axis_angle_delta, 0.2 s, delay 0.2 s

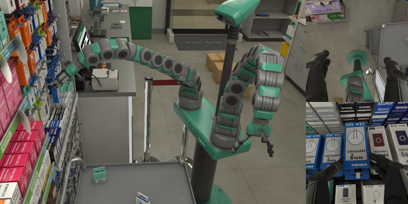R 918 -115 1236, 77 -21 -60, 27 96 0, 55, tips 0 -38 145, 12 35 146, -12 35 147. L 229 614 1161, 0 0 -100, 91 -41 0, 126, tips 0 75 145, 12 -74 147, -12 -74 147. Camera 974 1316 1953, -33 -79 -52, -93 37 3

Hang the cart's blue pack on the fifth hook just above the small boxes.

right position: 0.5 -0.1 -0.4; rotation: -0.45 -0.89 0.04 0.1; gripper: 4.0; thumb: 0.0 0.9 -0.2; index: 0.0 -0.7 -0.1; middle: 0.0 -0.7 -0.1
